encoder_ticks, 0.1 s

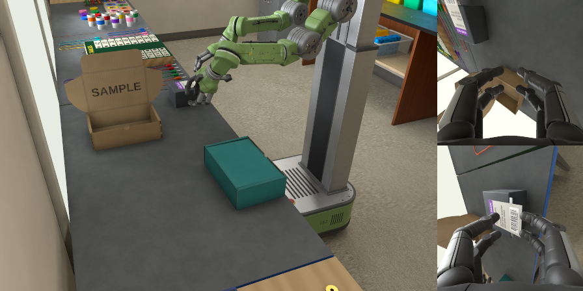R joints -13 -38 45 87 7 -62 -148, 501 -137 870, 67 1 -75, -75 -1 -67, 34, tips 18 -25 147, 18 25 147, -18 25 147, -18 -25 146. L joints 10 11 27 62 68 -103 -60, 623 146 910, 32 -54 -78, -2 82 -57, 22, tips 18 19 147, 18 -19 147, -18 -18 146, -18 19 146. Torso joints 781. Base. Camera 980 1378 1534, -29 -79 -55, -94 34 0
1900,1610,2564,3040,2124,1339,369,34,18,-25,147,18,25,147,-18,25,147,-18,-25,146,2165,2170,2352,2756,2824,879,1367,22,18,19,147,18,-19,147,-18,-18,146,-18,19,146,781,0,0,2048

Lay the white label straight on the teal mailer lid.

1904,1638,2537,3004,2109,1383,358,34,18,-25,147,18,25,146,-18,25,147,-18,-25,146,2165,2169,2353,2758,2825,878,1367,22,18,19,147,18,-19,147,-18,-18,146,-18,19,146,781,0,0,2048
